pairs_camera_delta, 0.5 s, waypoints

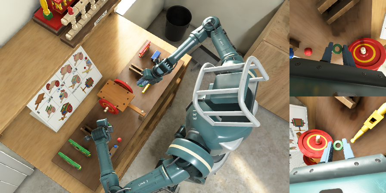R -20 -72 1613, -61 41 68, 78 14 62, 26. L -198 161 1518, 4 -7 100, -19 -98 -6, 27. Base. Camera 1547, 7 -40 -92

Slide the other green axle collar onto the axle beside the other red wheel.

R: position x=-46 y=-27 z=+9 rotation rx=-26.9 ry=-0.1 rz=+9.9 grip=-26 | L: position x=-18 y=-31 z=+9 rotation rx=+8.7 ry=+15.6 rz=-23.8 grip=-26 | base forward=+0 left=+0 turn_left=+0.0
